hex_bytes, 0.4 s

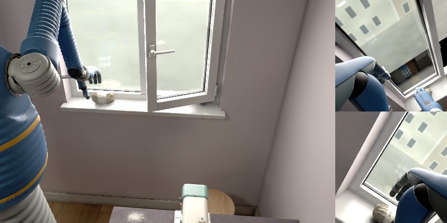R -484 838 1663, 4 94 33, 7 -33 94, 104, tips 26 10 198, 37 140 200, 7 140 200, -22 141 194. L -563 319 1528, 0 100 0, -8 0 -100, 154, tips 26 17 196, 37 -167 199, 7 -168 200, -22 -169 194. Camera 1975, 1 52 86, 100 -1 0

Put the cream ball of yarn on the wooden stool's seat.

67A95496475280680051E8008008008008008008008008008008008008128067FE7FC7FB801000800800800800800800800800800800800800
